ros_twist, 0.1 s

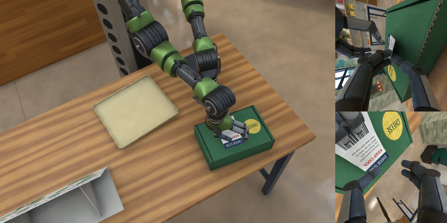R 720 -348 136, 52 24 -82, 75 34 57, 44, tips 0 -31 145, 12 30 146, -12 30 146. L 638 -295 116, 73 -52 -43, -36 25 -90, 0, tips 0 7 145, 12 -6 147, -12 -6 146. Base. Camera 895 -846 1141, -38 38 -84, 81 58 -10

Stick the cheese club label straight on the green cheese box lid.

right_twist: {linear: {x: 0.005, y: 0.005, z: -0.060}, angular: {x: 0.00, y: 0.00, z: 0.00}}
right_gripper: {position: 0.044}
right_thumb: {thumb_x: 0.000, thumb_y: 0.000, thumb_z: 0.000}
right_index: {index_x: 0.000, index_y: 0.000, index_z: 0.000}
right_middle: {middle_x: 0.000, middle_y: 0.000, middle_z: 0.000}
left_twist: {linear: {x: 0.000, y: 0.000, z: 0.000}, angular: {x: 0.00, y: 0.00, z: 0.00}}
left_gripper: {position: 0.000}
left_thumb: {thumb_x: 0.000, thumb_y: 0.000, thumb_z: 0.000}
left_index: {index_x: 0.000, index_y: 0.000, index_z: 0.000}
left_middle: {middle_x: 0.000, middle_y: 0.000, middle_z: 0.000}
cmd_vel: {linear: {x: 0.000, y: 0.000}, angular: {z: 0.00}}
